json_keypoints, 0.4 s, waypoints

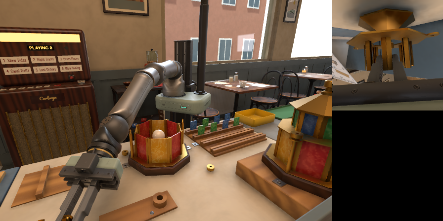R 946 235 91, 88 33 -35, -35 94 0, 17. Base. Camera 1059 485 362, -84 -45 -32, -46 89 -2
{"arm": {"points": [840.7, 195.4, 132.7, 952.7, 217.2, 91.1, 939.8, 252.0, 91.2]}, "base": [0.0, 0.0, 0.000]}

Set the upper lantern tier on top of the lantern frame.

{"arm": {"points": [799.9, 25.9, 152.9, 886.3, 87.9, 96.4, 873.1, 102.9, 96.2]}}
